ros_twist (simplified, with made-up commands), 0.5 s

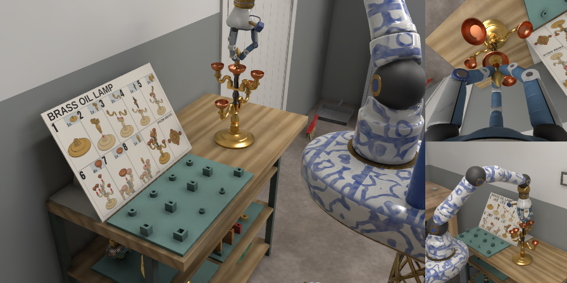R 555 -122 290, 6 3 -100, 81 58 7, 8, tips 0 -10 143, 11 7 145, -10 7 145. Base. Camera -131 945 712, 51 -70 -49, -80 -59 1

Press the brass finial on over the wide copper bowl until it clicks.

twist: {linear: {x: -0.001, y: -0.001, z: -0.022}, angular: {x: 0.02, y: -0.05, z: 0.00}}
gripper: {position: 0.051}
thumb: {thumb_x: 0.000, thumb_y: 0.000, thumb_z: 0.000}
index: {index_x: 0.000, index_y: 0.000, index_z: 0.000}
middle: {middle_x: 0.000, middle_y: 0.000, middle_z: 0.000}
cmd_vel: {linear: {x: 0.000, y: 0.000}, angular: {z: 0.000}}
